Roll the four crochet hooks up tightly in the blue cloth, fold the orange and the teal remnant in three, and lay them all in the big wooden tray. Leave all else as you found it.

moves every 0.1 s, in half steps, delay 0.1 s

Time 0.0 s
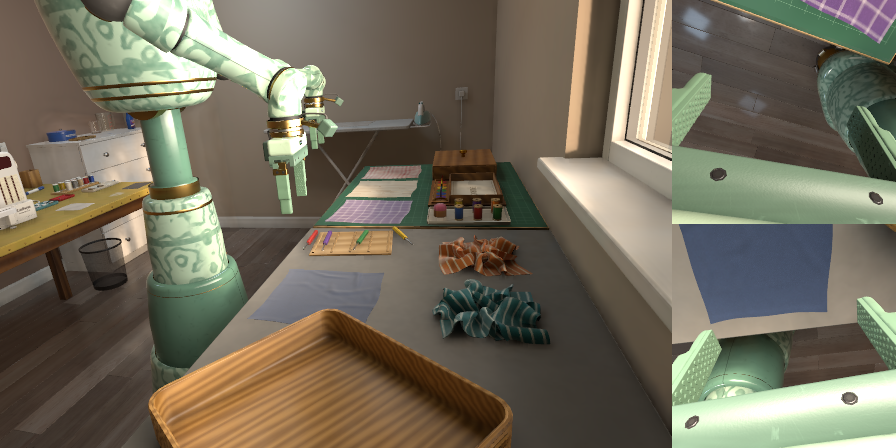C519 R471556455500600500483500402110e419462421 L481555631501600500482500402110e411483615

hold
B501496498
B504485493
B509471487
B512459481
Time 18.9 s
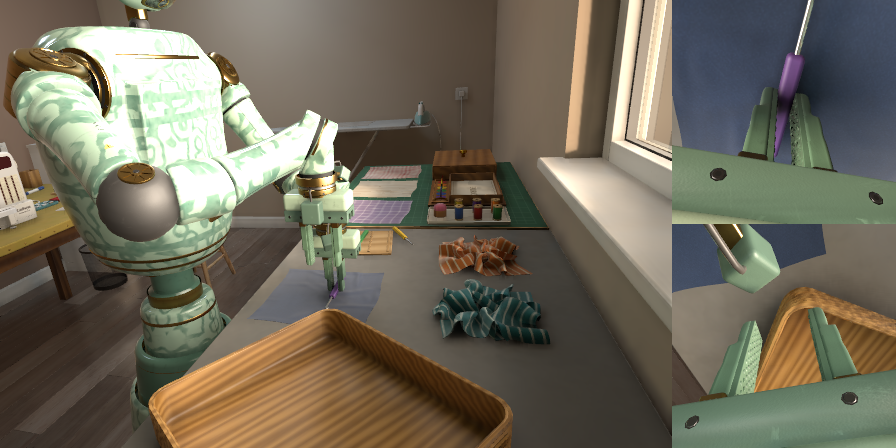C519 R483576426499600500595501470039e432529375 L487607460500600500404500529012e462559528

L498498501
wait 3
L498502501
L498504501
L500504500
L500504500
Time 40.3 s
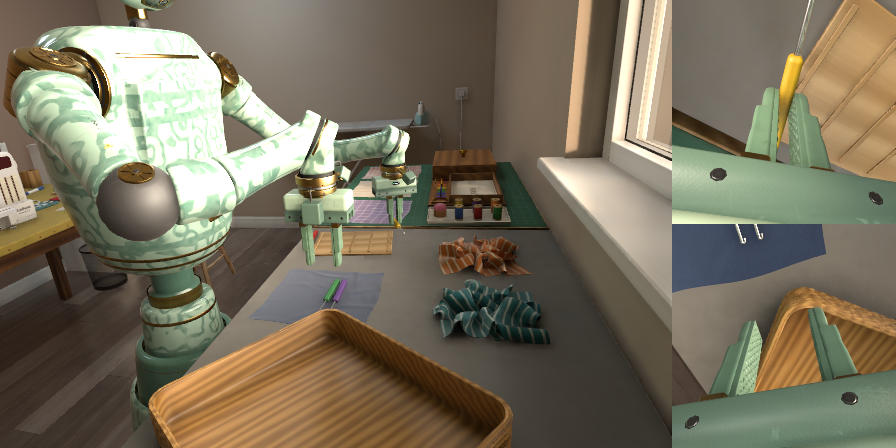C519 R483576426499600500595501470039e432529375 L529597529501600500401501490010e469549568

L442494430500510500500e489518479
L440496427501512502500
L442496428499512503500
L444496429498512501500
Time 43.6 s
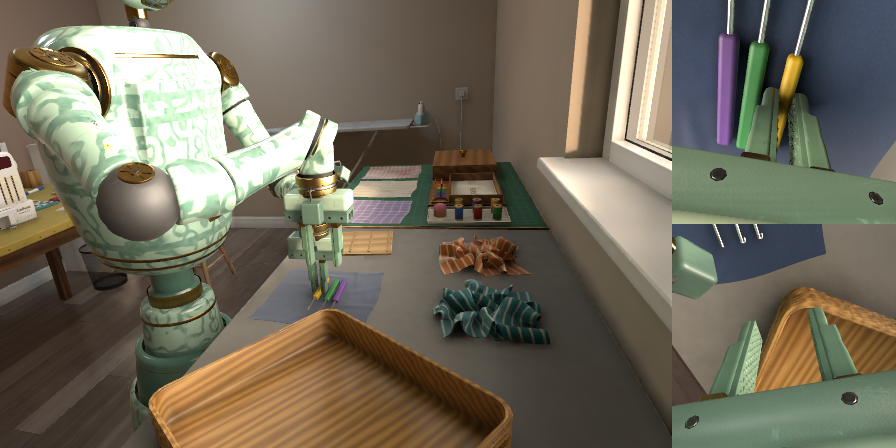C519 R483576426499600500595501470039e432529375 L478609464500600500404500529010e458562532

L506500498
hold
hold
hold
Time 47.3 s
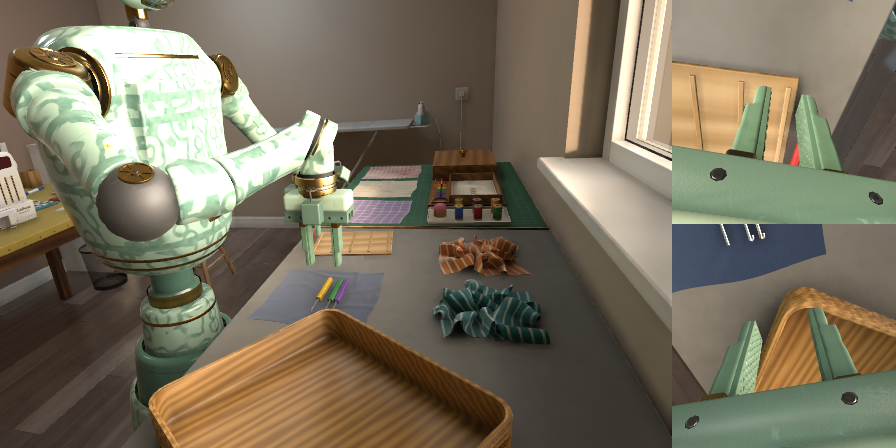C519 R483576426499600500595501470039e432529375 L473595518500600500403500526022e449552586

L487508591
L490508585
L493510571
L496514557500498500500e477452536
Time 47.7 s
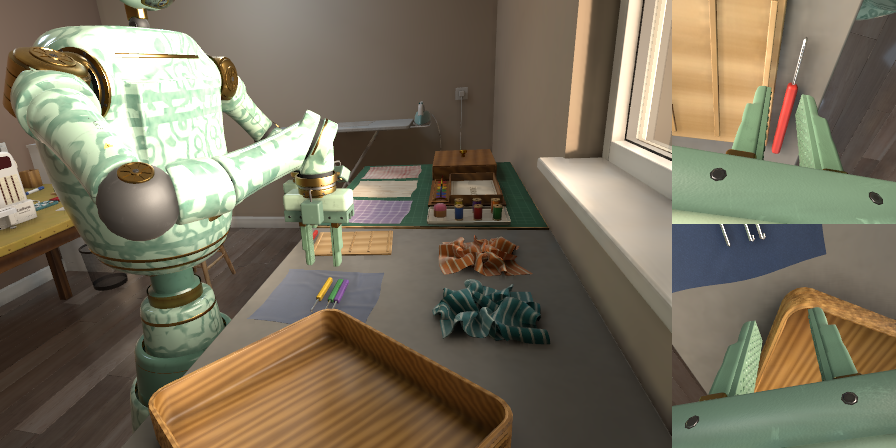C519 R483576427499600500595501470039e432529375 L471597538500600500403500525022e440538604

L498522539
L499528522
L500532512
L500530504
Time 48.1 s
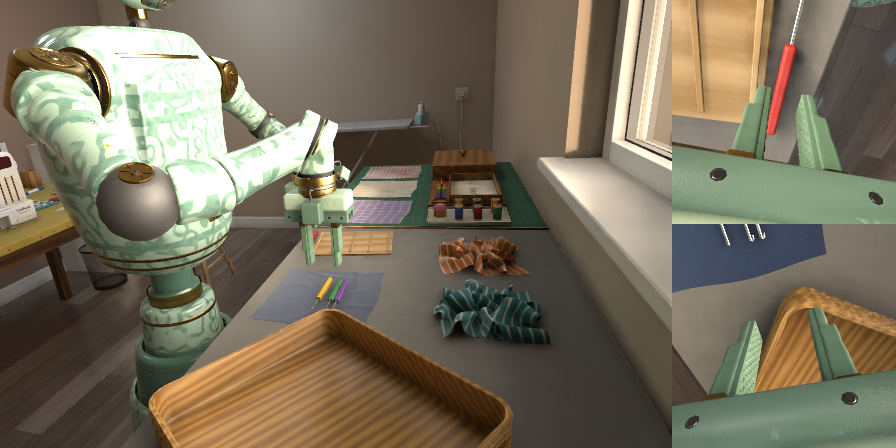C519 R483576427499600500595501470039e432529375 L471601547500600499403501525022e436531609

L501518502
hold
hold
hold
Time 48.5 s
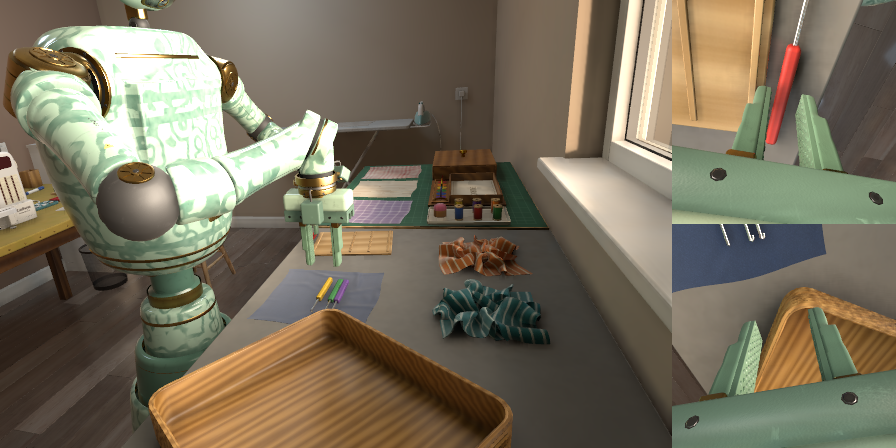C519 R483576426499600500595500470039e432529375 L471606547500600500403500524022e435533608

L498502501
L498506501
L499510498
L499510498
L500508500
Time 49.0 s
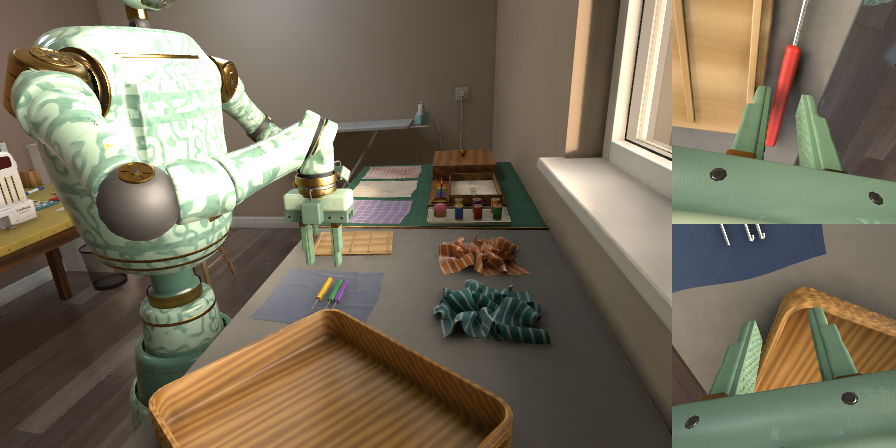C519 R483576426499600500595501470039e432529375 L471607548500600500403500525022e434534608

L500506500
L500504500
L498502501
L498502501
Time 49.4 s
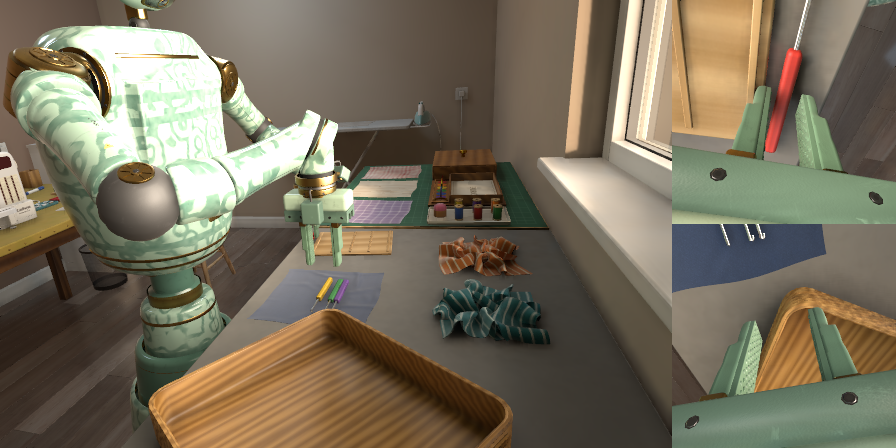C519 R483576426499600500595501470039e432529375 L471608547500600500403500524022e434535607

hold
hold
hold
L499500498500500500497
hold
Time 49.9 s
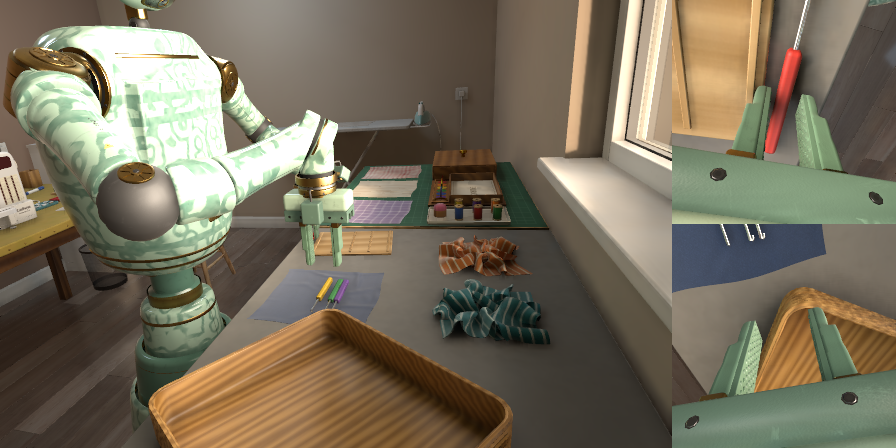C519 R483576426499600500595501470039e432529375 L471609548500600500403501524022e434535607

L500498500502500499497
hold
L500500500500500500497
hold
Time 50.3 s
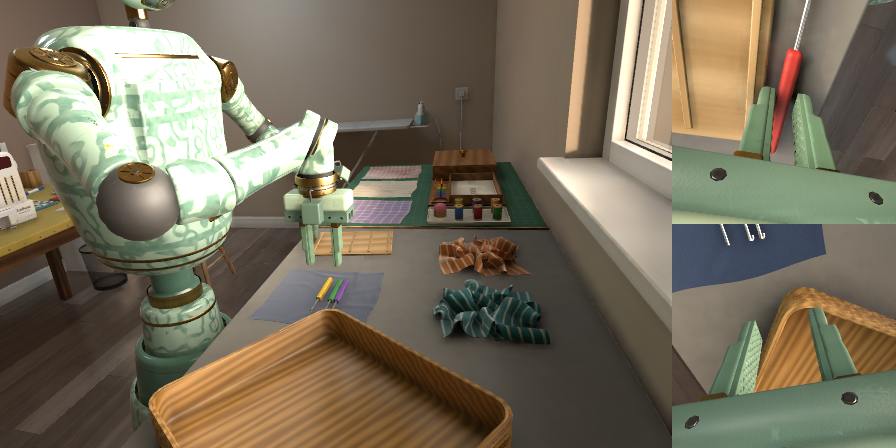C519 R483576426499600500595501470039e432529375 L471609547501600500403501525016e434535607

L498500501500500500497
hold
L500498500500500500497
hold
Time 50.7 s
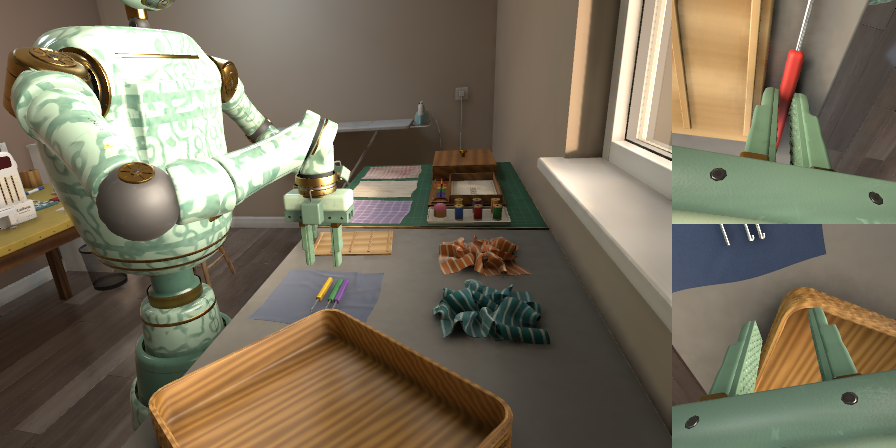C519 R483576426499600500595501470039e432529375 L471609548501600500403501525010e434535607

hold
hold
L499480498
L500460496
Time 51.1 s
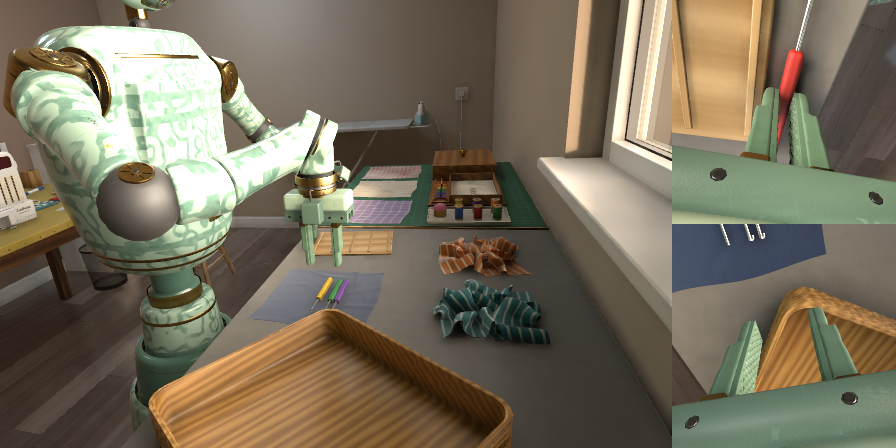C519 R483576426499600500595501470039e432529375 L471608547501600500403500525010e434535607

L502450492
L505452485
L506466468
L503480453
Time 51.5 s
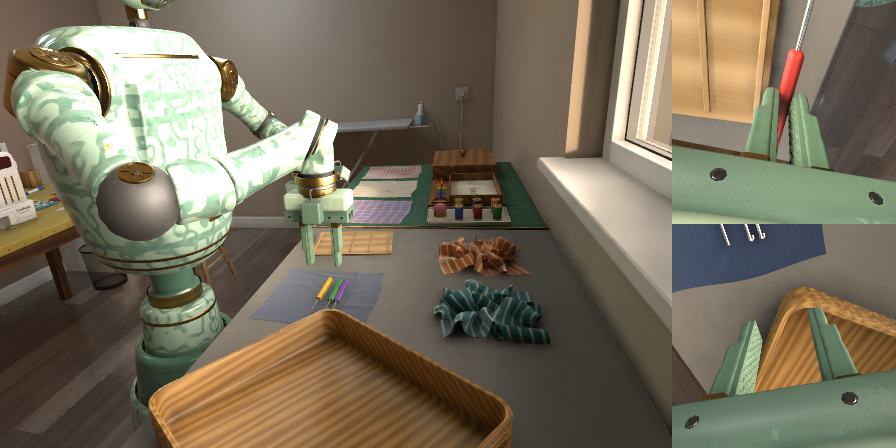C519 R483576426499600500595500470039e432529375 L472598545501600500403501525010e438531608

L502488435499502503500e520564449
L502490421
L503492411500502500500
L501492405
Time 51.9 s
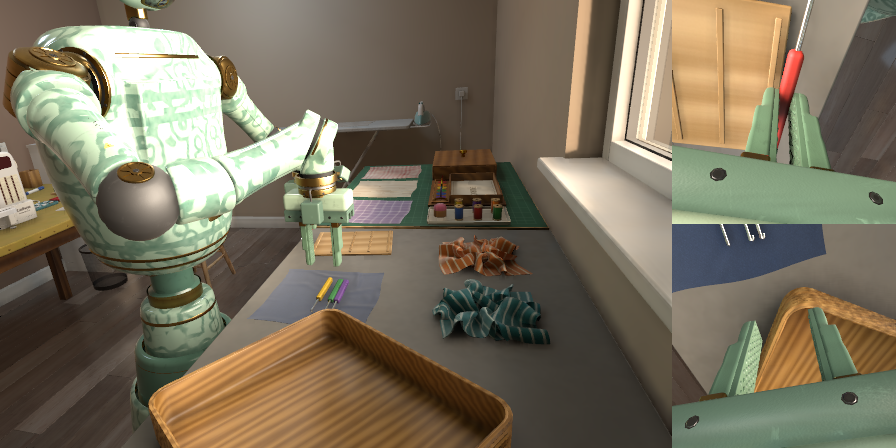C519 R483576427500600500595500470039e432529375 L472596530500600500403500525010e443543598

L500494403
L500496406e539546412
L501498412499502498500e533536413
L500498415e530526417
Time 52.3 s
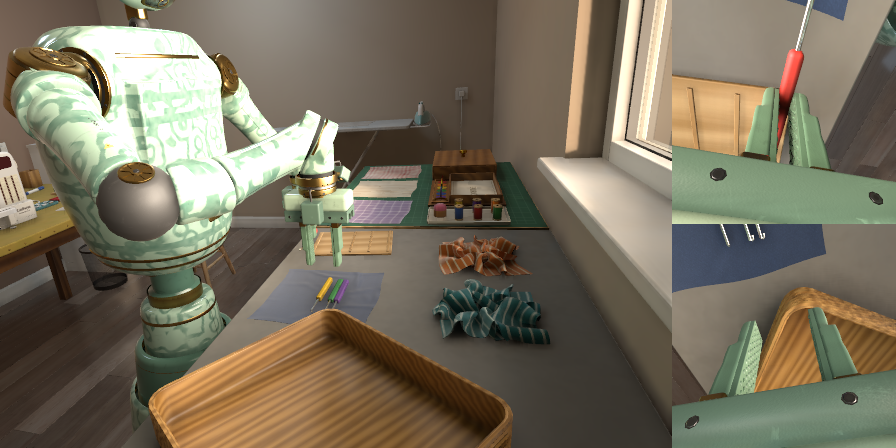C519 R483576426499600500595501470039e432529375 L472595510500600501403500526010e452554580

L501500412498502501500e529520415
L503502408498502501500e526518410
L502504406e520516407
L501506407500502500500e523504412
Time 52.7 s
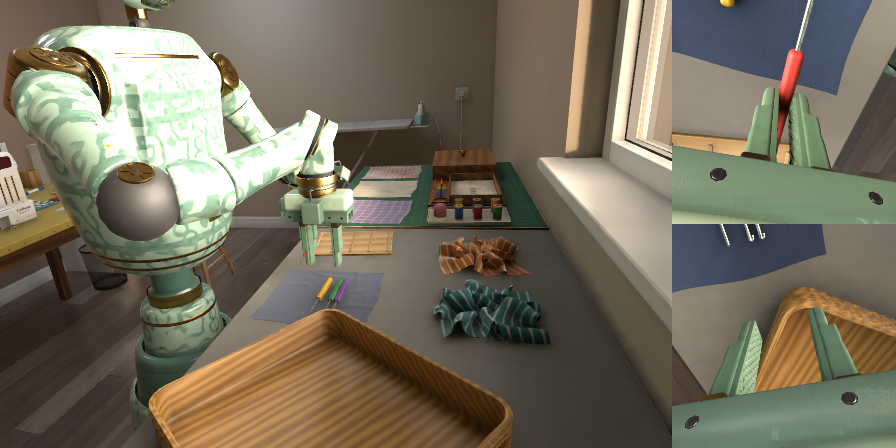C519 R483576426499600500595501470039e432529375 L473596490500600500404500527010e459559561

L501508412e526494422
L502508421497502499500
L501512433497502499500
L499516449
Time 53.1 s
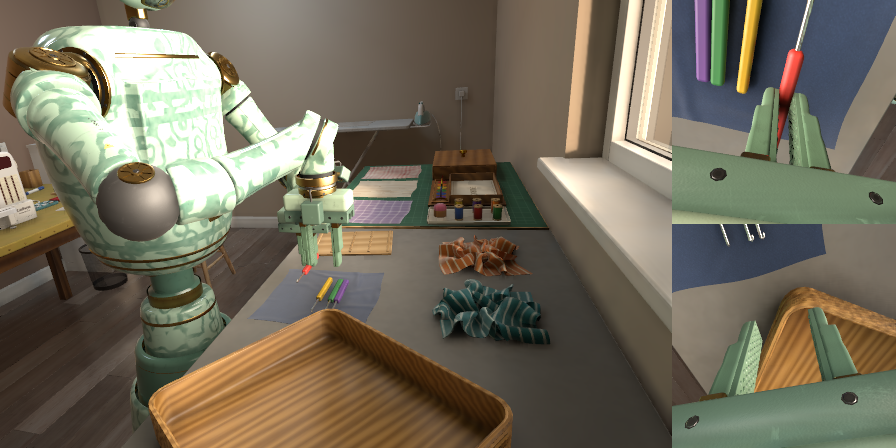C519 R483576426499600500595501470039e432529375 L473598472500600500404499529010e463559543

L499524468
L499532484
L498536494
L498532497
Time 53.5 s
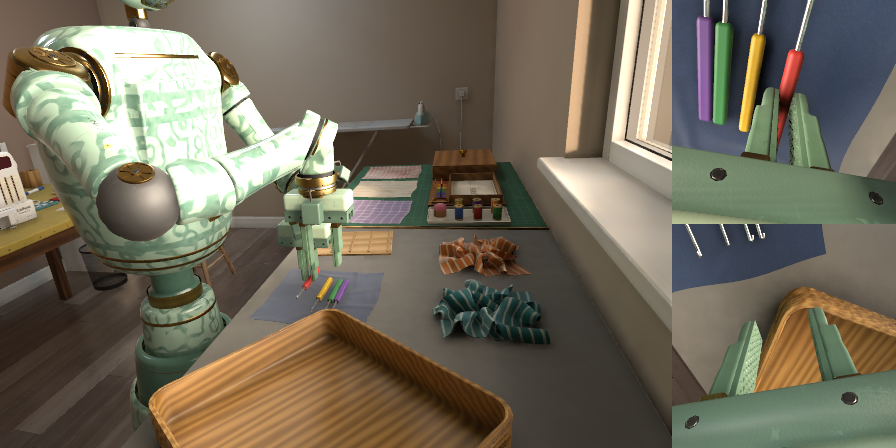C519 R483576426499600500595501470039e432529375 L473604465500600500404500529010e461560536

L499518498
hold
hold
hold
L500504500500502500500
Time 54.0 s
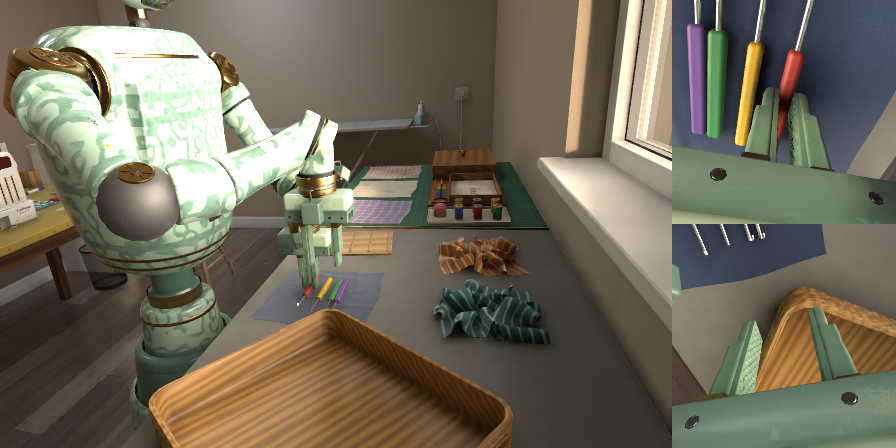C519 R483576426499600500595501470039e432529375 L473607465500600500404500529010e459561535

L503508501
L503506501
L504504500
L506502498
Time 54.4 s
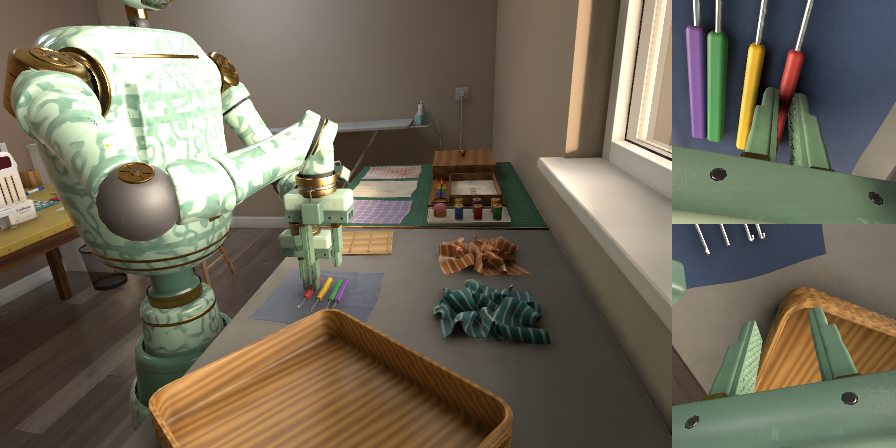C519 R483576426499600500595501470039e432529375 L473608465500600500405500530010e459561536

L508498497
L509498499
L511500498
L511500498
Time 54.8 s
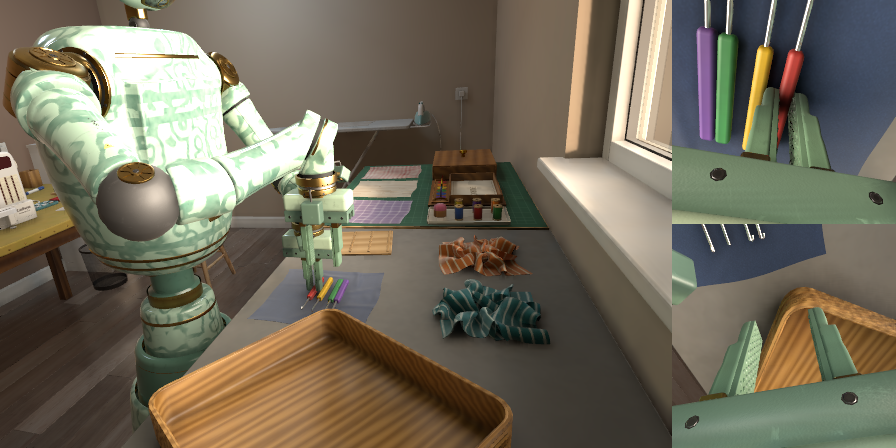C519 R483576426499600500595501470039e432529375 L475608465500600500405500530010e460561535

L510498496
L508498497
hold
L502500499
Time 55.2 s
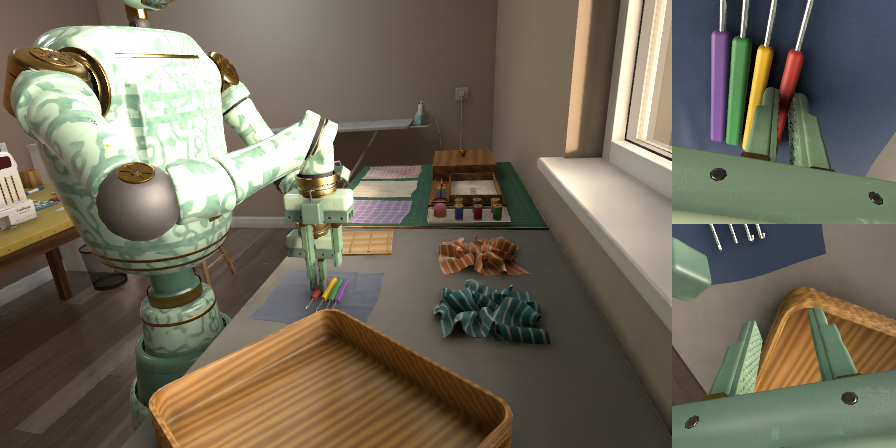C519 R483576426499600500595501470039e432529375 L477608464500600500405500530010e461560534

hold
hold
hold
L497494502
L497488502
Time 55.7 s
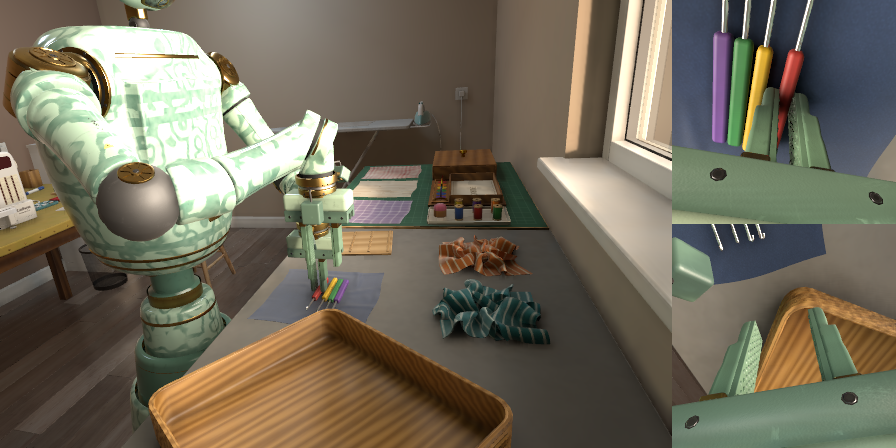C519 R483576426499600500595501470039e432529375 L478608464500600500405500530010e461560534

L498480501
L502476499
L511480498
L518486495
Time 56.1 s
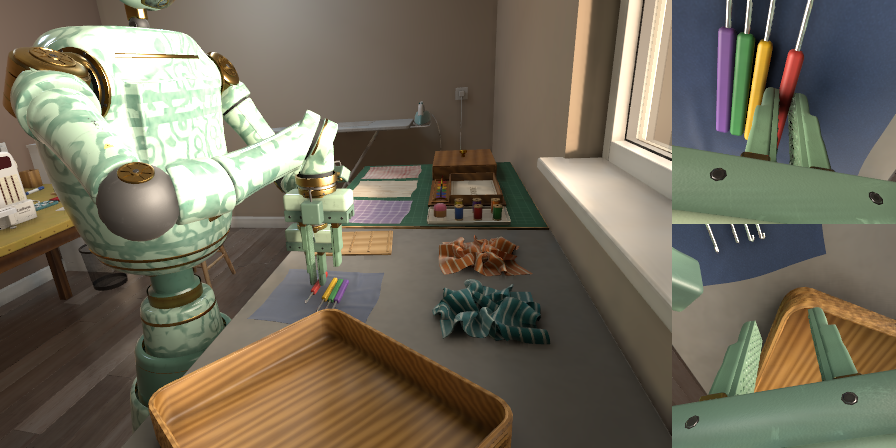C519 R483576426499600500595501470039e432529375 L478604464500600500405500530010e462560534

L522494493
L523498492
L520500494
L514504496
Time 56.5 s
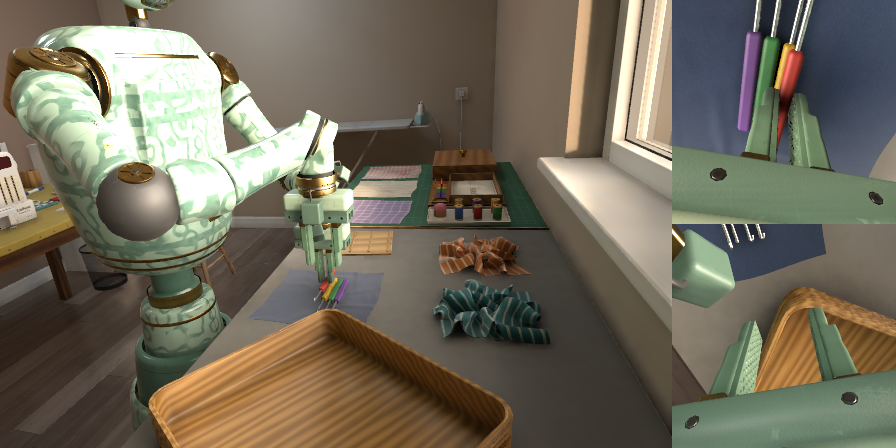C519 R483576426499600500595501470039e432529375 L483603462500600500405500530010e464558532

L508508497
L503508498
L500504500
hold
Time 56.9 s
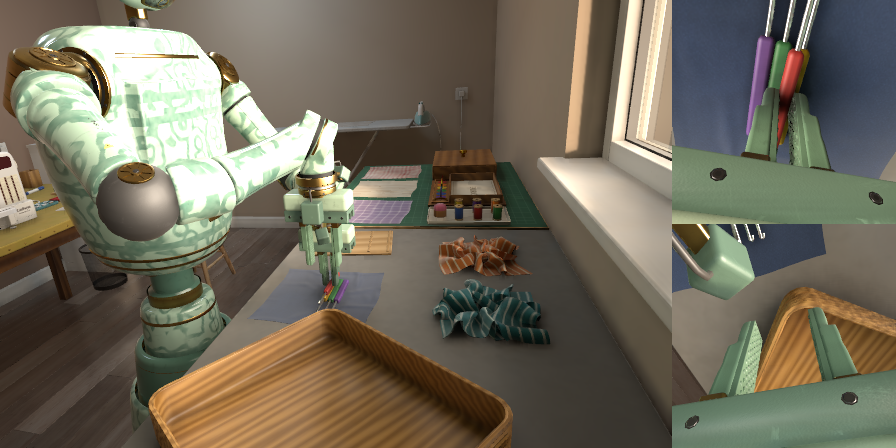C519 R483576426499600500595501470039e432529375 L484605462500600500405500530010e465557531

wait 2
L498502501
hold
L500502500
hold
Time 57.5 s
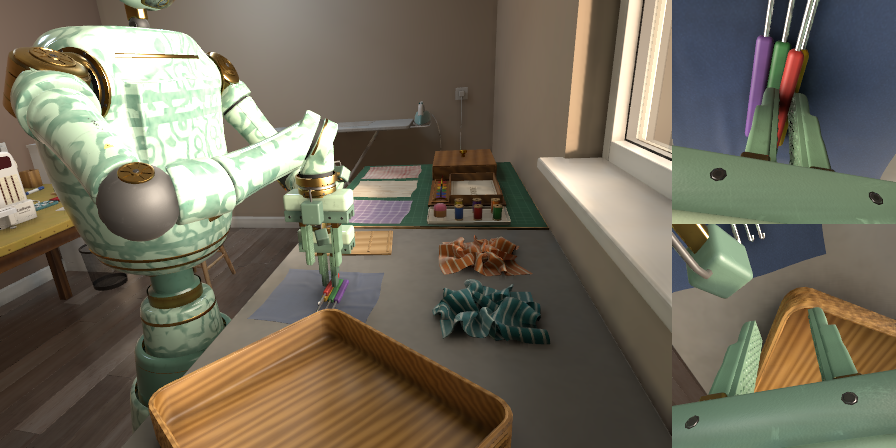C519 R483576426499600500595501470039e432529375 L484605462500600500405500530010e465557531

L500500500
L498502501
hold
hold
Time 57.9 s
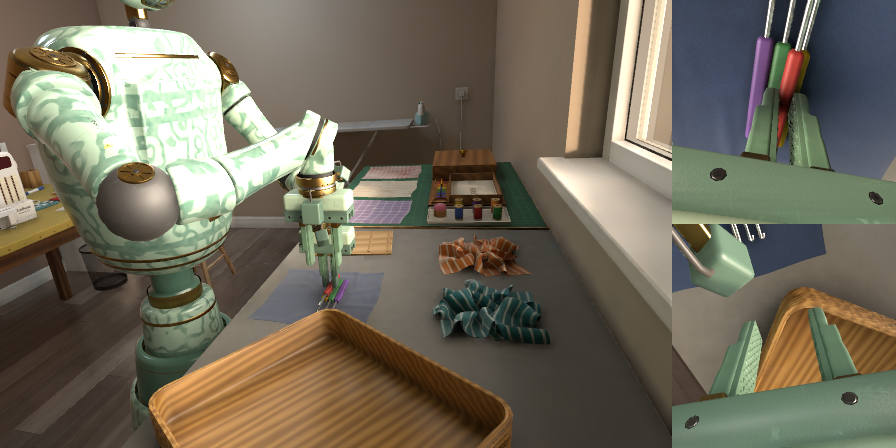C519 R483576426499600500595501470039e432529375 L484606462500600500405500530010e464558531

hold
L500498500
hold
hold
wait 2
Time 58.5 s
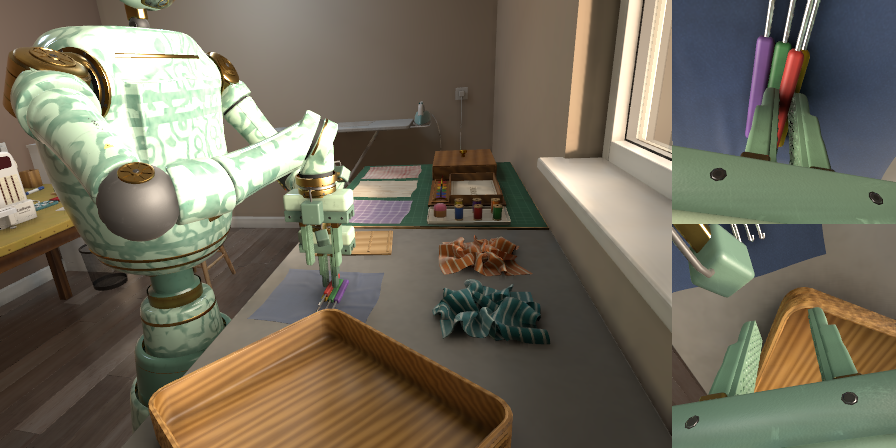C519 R483576426499600500595501470039e432529375 L484606462500600500405500530010e465557531

L498500501500500500516
hold
hold
hold
hold
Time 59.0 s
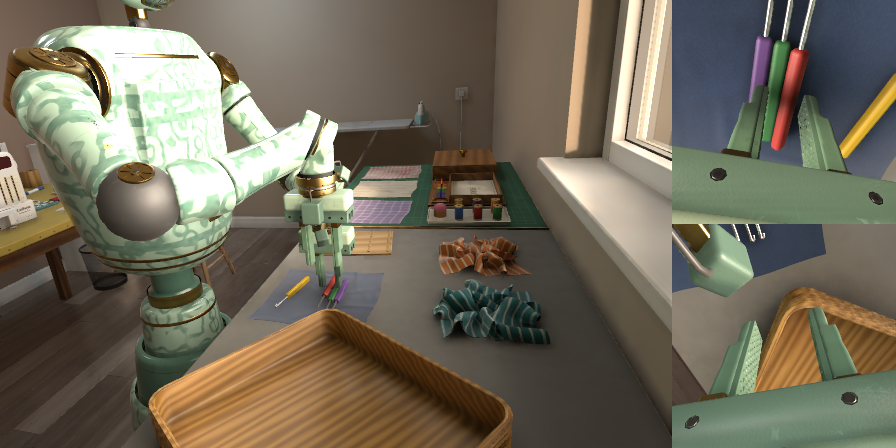C519 R483576426499600500595501470039e432529375 L484606462500600500405500530026e464558531

hold
hold
hold
R504512502500500500497 L500484500
R509526504500500500494 L501470502
